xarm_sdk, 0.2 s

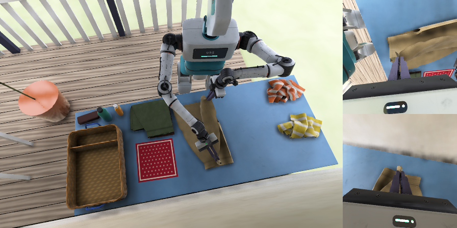R 734 34 82, 59 48 -65, 42 -87 -26, 5. L 364 2 186, 3 -21 -98, 99 16 0, 5. Base. Camera 914 -218 1296, -37 -2 -93, 1 100 -3
right.set_servo_cartesian([734.4, 33.7, 82.1, -158.2, -45.5, 10.0])
right.set_gripper_position(33)
left.set_servo_cartesian([364.1, 2.3, 185.8, -179.9, 12.5, 99.0])
left.set_gripper_position(33)
base.move(0.0, 0.0, 0.0)

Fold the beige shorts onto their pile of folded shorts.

right.set_servo_cartesian([736.6, 22.1, 69.9, -156.9, -46.0, 9.6])
right.set_gripper_position(0)
left.set_servo_cartesian([367.8, -13.7, 171.8, -179.8, 13.6, 99.0])
left.set_gripper_position(0)
